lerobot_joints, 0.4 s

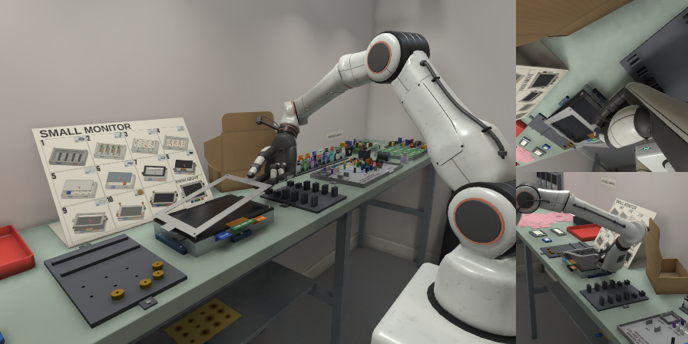R joints 22 35 79 -1 115 12, 619 4 108, -19 97 -12, 2 -12 -99, 0, tips 21 59 176, 33 76 178, 8 75 177, -15 61 80, -31 60 73. Torso joints 405. Base. Camera 30 610 339, 66 -71 -25, -73 -68 -2
{"j1.pos": 21.8, "j2.pos": 35.5, "j3.pos": 78.8, "j4.pos": -1.1, "j5.pos": 115.3, "j6.pos": 12.3, "grip.pos": 0, "thumb_x.pos": 21.4, "thumb_y.pos": 58.6, "thumb_z.pos": 176.3, "index_x.pos": 33.0, "index_y.pos": 75.6, "index_z.pos": 177.6, "middle_x.pos": 8.0, "middle_y.pos": 74.9, "middle_z.pos": 177.3, "ring_x.pos": -14.7, "ring_y.pos": 60.9, "ring_z.pos": 79.6, "little_x.pos": -31.3, "little_y.pos": 59.9, "little_z.pos": 72.5, "t1.pos": 405.2, "forward.pos": 0.0, "left.pos": 0.0, "turn_left.pos": 0.0}

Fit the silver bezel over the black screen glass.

{"j1.pos": 20.1, "j2.pos": 33.9, "j3.pos": 80.4, "j4.pos": -3.1, "j5.pos": 108.9, "j6.pos": 17.8, "grip.pos": 0, "thumb_x.pos": 24.6, "thumb_y.pos": 91.4, "thumb_z.pos": 162.0, "index_x.pos": 29.4, "index_y.pos": 58.8, "index_z.pos": 170.5, "middle_x.pos": 7.4, "middle_y.pos": 61.3, "middle_z.pos": 170.7, "ring_x.pos": -15.0, "ring_y.pos": 61.5, "ring_z.pos": 79.2, "little_x.pos": -30.7, "little_y.pos": 59.8, "little_z.pos": 72.5, "t1.pos": 405.3, "forward.pos": 0.0, "left.pos": 0.1, "turn_left.pos": 0.0}
